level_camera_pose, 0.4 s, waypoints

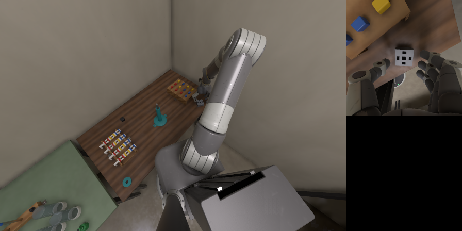R 243 798 632, 2 100 0, 98 -2 21, 73, tips 0 -49 175, 30 47 178, 0 47 178, -30 47 178. Base. Camera 868, 0 86 50, 100 0 0
R561700408502600500598498521073t500500500i500500500m500500500r500500500 B500500500

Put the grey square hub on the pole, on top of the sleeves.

R561711408502600500598498521074
